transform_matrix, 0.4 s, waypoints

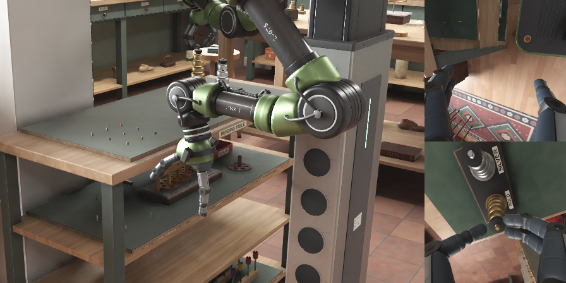R 652 -554 167, 0 0 -100, 30 95 0, 24, tips 0 -21 127, 12 20 130, -12 21 130. L 176 215 -8, 39 -2 -92, -92 5 -39, 126, tips 0 75 145, 12 -74 147, -12 -74 147. Base. Camera -633 1328 565, 52 -80 -31, -83 -55 3
right matrix: -0.953 0.303 -0.001 0.652 0.303 0.953 0.004 -0.554 0.002 0.004 -1.000 0.167; gripper: 0.024; thumb: 0.000 -0.021 0.127; index: 0.012 0.020 0.130; middle: -0.012 0.021 0.130
left matrix: -0.050 -0.921 0.386 0.176 -0.999 0.047 -0.017 0.215 -0.002 -0.386 -0.922 -0.008; gripper: 0.126; thumb: 0.000 0.075 0.145; index: 0.012 -0.074 0.147; middle: -0.012 -0.074 0.147
base: 0.000 0.000 0.000

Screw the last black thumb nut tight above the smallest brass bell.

right matrix: -0.990 0.140 0.002 0.562 0.140 0.990 0.004 -0.549 -0.001 0.004 -1.000 0.225; gripper: 0.030; thumb: 0.000 -0.024 0.129; index: 0.012 0.023 0.130; middle: -0.012 0.023 0.130
left matrix: -0.050 -0.920 0.389 0.176 -0.999 0.047 -0.017 0.216 -0.003 -0.390 -0.921 -0.008
base: 0.000 0.001 0.000
